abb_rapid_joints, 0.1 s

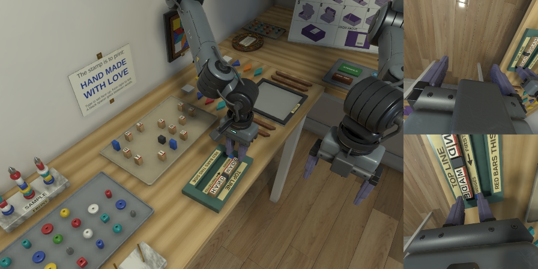R joints 12 16 -63 81 -46 -65 -74, 255 -28 58, 0 0 -100, 0 -100 0, 30. L joints -15 -9 12 115 -35 -100 20, 330 241 216, 0 0 -100, 0 -100 0, 94. Torso joints 772. Base. Camera 778 247 725, -56 -43 -71, -60 80 -1
T_ROB_R: MoveAbsJ [11.9,15.8,-63.0,80.7,-45.8,-64.8,-74.2], vmax, fine, tool0;
T_ROB_R: g_MoveTo 29.8;
T_ROB_L: MoveAbsJ [-15.2,-9.1,11.7,114.9,-34.6,-99.7,20.5], vmax, fine, tool0;
T_ROB_L: g_MoveTo 94.0;
Set_torso [771.8];
Set_base [0.0,0.0,0.0];

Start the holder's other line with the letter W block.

T_ROB_R: MoveAbsJ [5.3,18.9,-54.8,86.6,-44.0,-68.0,-64.9], vmax, fine, tool0;
T_ROB_L: MoveAbsJ [-15.2,-9.2,11.7,115.0,-34.6,-99.8,20.4], vmax, fine, tool0;
Set_base [-0.2,-0.1,0.0];
